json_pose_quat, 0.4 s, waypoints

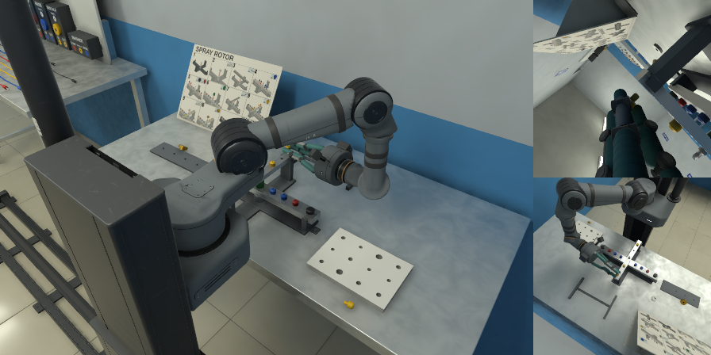R 530 103 136, 13 99 -10, -2 -9 -100, 19. Base. Camera -276 -479 777, 61 51 -61, 64 -77 -1
{"arm": {"position": [0.530, 0.103, 0.136], "rotation": [0.671, -0.738, 0.054, -0.042], "gripper": 0.019}, "base": [0.000, 0.000, 0.000]}

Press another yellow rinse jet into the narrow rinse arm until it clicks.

{"arm": {"position": [0.514, 0.106, 0.133], "rotation": [0.668, -0.741, 0.047, -0.042], "gripper": 0.009}}
